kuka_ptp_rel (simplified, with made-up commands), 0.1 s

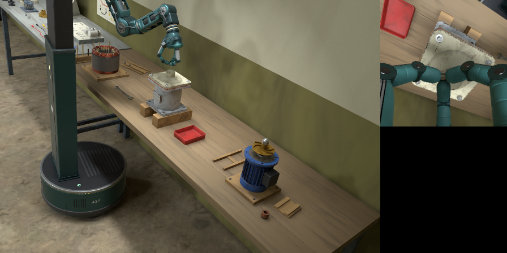R joints 60 28 99 -15 -90 -163, 298 -434 321, -1 1 -100, -13 99 1, 8, tips 0 -13 136, 10 6 136, -10 6 136. Torso joints 834. Base. Camera -478 -1921 986, 46 73 -51, 88 -46 13

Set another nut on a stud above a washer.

PTP_REL {A1 0.58, A2 -1.02, A3 -2.93, A4 -0.42, A5 3.89, A6 1.81}
GRIP(0.0)
